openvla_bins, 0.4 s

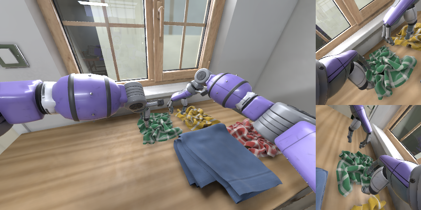R 106 37 585, 1 85 53, -97 -13 22, 40, tips 15 19 125, 21 74 126, 4 74 125, -13 75 121. L -52 80 518, 8 84 54, 8 53 -84, 41, tips 15 -19 125, 21 -74 126, 4 -75 126, -13 -75 121. Base. Head -11 32. Camera 1248, 0 -85 -52

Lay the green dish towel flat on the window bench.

128 148 120 128 94 114 102 128 128 128 128 128 128 128 128 128 128 127 128 121 143 126 130 145 153 103 128 127 128 128 128 128 128 129 128 128 129 128 128 128 128 128 128
